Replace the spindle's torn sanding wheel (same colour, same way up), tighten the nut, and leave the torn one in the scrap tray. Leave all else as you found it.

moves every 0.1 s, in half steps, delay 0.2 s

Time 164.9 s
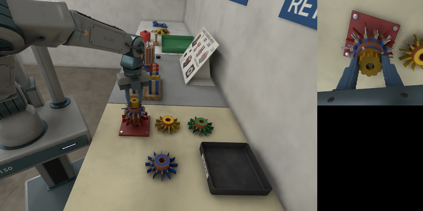C537 R476605389500600499590500544036e425517324

R498500500500398502500
R498500500500410500500e523544473
R498500500500426500500
R498500500500456502500
R498500500500484502500
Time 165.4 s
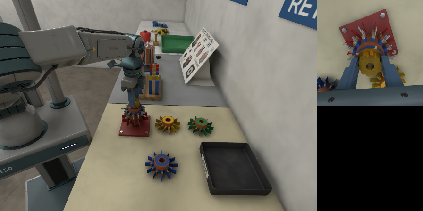C537 R476605389500600500521500598036e432530315

hold
R498500500500500500500
R498500500500502500514
R498500500500518500500
R500500500500538500500
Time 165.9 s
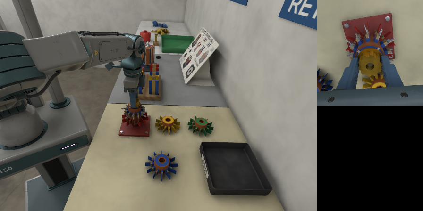C537 R476605389500600500508500600037e433532314

R500500500500568500500e485472514
R500498500500594500500
R500498498500604500500
R500498500500606500500e475454531
R500500500500606500500
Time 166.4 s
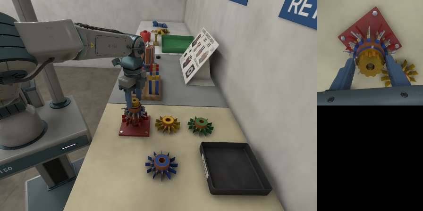C537 R476605389500600500561500579050e430526317

R500500500500608500500
R498500500500608500500e474458541
R500498500500606500500
R500500500500606500500
R500500500500606500500
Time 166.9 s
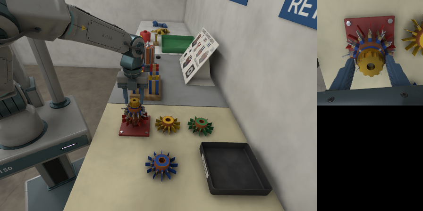C537 R476605389500600500600500492050e423514327

R500500500500606500500e479472543
R500498498500606500500
R500498500500606500500
R498498500500608500500
R500500500500608500500e486484536
